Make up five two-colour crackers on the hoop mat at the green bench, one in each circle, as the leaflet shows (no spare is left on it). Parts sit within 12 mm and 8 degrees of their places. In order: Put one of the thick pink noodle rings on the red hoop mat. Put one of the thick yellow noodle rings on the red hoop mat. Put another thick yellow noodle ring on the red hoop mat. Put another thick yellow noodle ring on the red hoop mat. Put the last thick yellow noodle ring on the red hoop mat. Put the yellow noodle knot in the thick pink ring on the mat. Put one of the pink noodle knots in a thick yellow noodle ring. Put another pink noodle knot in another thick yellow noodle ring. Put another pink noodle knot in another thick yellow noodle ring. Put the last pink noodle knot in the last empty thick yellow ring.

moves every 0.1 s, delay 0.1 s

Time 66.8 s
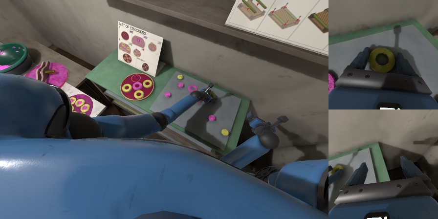C565 R637654306552559562577500436094e546650227 L593686366575555537544500410076e490633295

L500500500500500500497
hold
L500500500500500500497
L500500500500500500494
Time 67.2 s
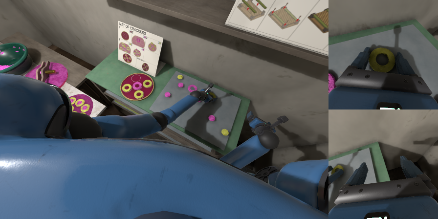C565 R637654306552559562577500436094e546650227 L593686366575555537545500410072e490633295

hold
hold
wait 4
L500501499500500500503
hold
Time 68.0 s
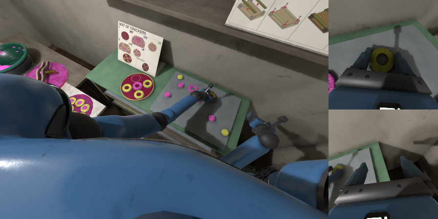C565 R637654306552559562577500436094e546650227 L593686366575555538545500410068e490633295

L500500500
hold
hold
L500499500500500500497
L500499500500500500509
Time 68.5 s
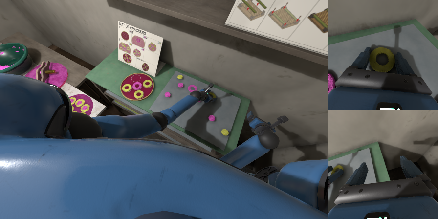C565 R637654306552559562577500436094e546650227 L593687366575555537545500410071e490633295

hold
L500500500500500500490
hold
hold
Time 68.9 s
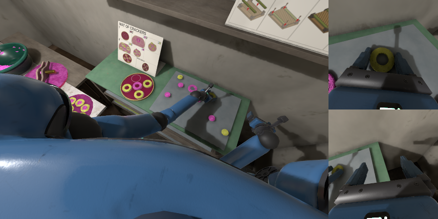C565 R637654306552559562577500436094e546650227 L593687366575555537545500410068e490633295

hold
L500500500500500500507
hold
hold
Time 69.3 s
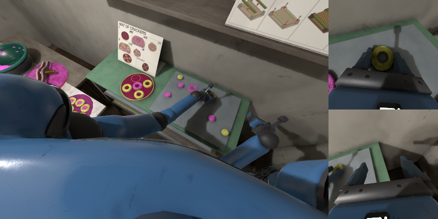C565 R637654306552559562577500436094e546650227 L593687366575555537545500410064e490633295

hold
hold
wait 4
L499491500
L498483500500500500497
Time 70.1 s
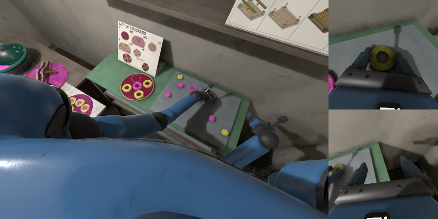C565 R637655306552559562577500436094e546650227 L593685366575555537544500410071e490634294

L495480501500500500509
L492482502500500500490
L494489502
hold
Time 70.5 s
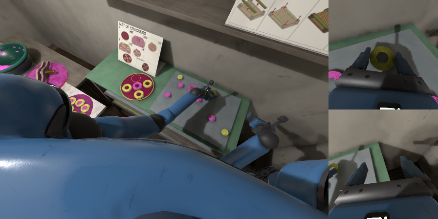C565 R638654306552559562577500436094e546650228 L591678367575555537544500410070e487636293

hold
L501500499500500500510
hold
hold
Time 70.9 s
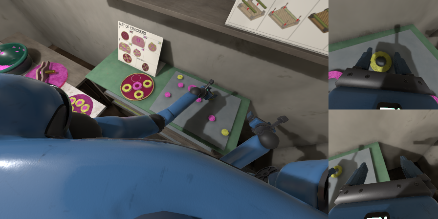C565 R637655306552559562577500436094e546650227 L591678367575555537544500410065e487636293

L499500500
hold
hold
L499503500500500499509
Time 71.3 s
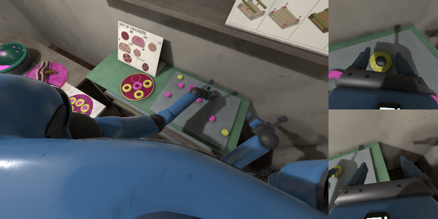C565 R637654306552559562577500436094e546650227 L591678367575555537544500410071e487636293

L499507500
hold
L500501500
hold
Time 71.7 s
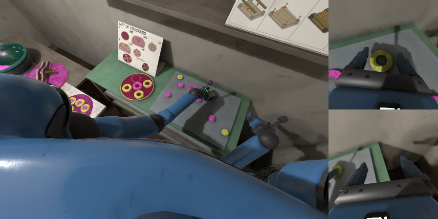C565 R637654306552559562577500436094e546650227 L591680367575554537545500410080e487636293

hold
L502506500
L504513501500500501497
L504514502
L501512501
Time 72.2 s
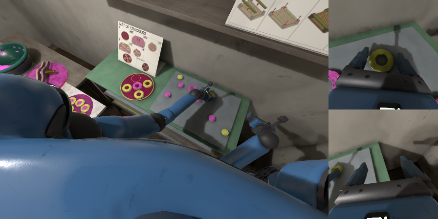C565 R637654306552559562577500436094e546650227 L592684367575555537544500410080e489634295

L499507500
hold
L500499500
hold
